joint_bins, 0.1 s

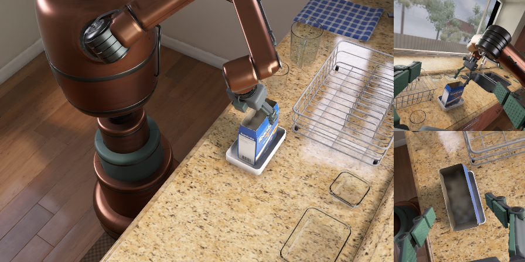R joints 120 12 122 108 -94 -89 44, 455 -438 209, 27 27 -92, 71 -70 0, 102. L joints 49 38 -1 105 -68 70 -28, 497 50 496, 7 -99 -7, -100 -8 3, 138. Torso joints 481. Camera 171 -1299 1235, 7 63 -77, 98 -19 -6

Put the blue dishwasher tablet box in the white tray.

131 129 125 127 124 126 129 189 128 128 128 128 128 128 128 255 128
